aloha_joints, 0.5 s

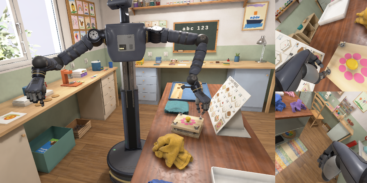R joints 27 57 -17 91 53 -67 11, 578 -445 294, 0 -1 -100, 100 0 0, 0, tips 21 44 80, 17 48 125, 6 43 74, -10 40 66, -22 39 60. L joints 63 75 -115 102 10 -41 110, 428 458 104, 0 0 -100, -89 -46 0, 4, tips 15 -33 124, 16 -60 125, 6 -43 74, -10 -40 66, -21 -39 59. Torso joints 884. Base. Camera 1413 5 629, -94 4 -34, 6 100 -5
[1.101, 1.304, -2.013, 1.773, 0.171, -0.721, 1.925, 0.04, 0.015, -0.033, 0.124, 0.016, -0.060, 0.125, 0.006, -0.043, 0.074, -0.010, -0.040, 0.066, -0.021, -0.039, 0.059, 0.469, 0.987, -0.298, 1.591, 0.922, -1.162, 0.194, 0.00, 0.021, 0.044, 0.080, 0.017, 0.048, 0.125, 0.006, 0.043, 0.074, -0.010, 0.040, 0.066, -0.022, 0.039, 0.060, 0.884, 0.000, 0.000, 0.000]

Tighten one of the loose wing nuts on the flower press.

[1.090, 1.293, -2.013, 1.762, 0.162, -0.726, 1.936, 0.04, 0.015, -0.033, 0.124, 0.016, -0.060, 0.125, 0.006, -0.042, 0.073, -0.010, -0.040, 0.066, -0.021, -0.039, 0.060, 0.470, 0.987, -0.299, 1.589, 0.922, -1.162, 0.193, 0.00, 0.021, 0.044, 0.080, 0.017, 0.048, 0.125, 0.006, 0.044, 0.074, -0.010, 0.040, 0.067, -0.022, 0.039, 0.060, 0.884, 0.000, 0.000, 0.000]
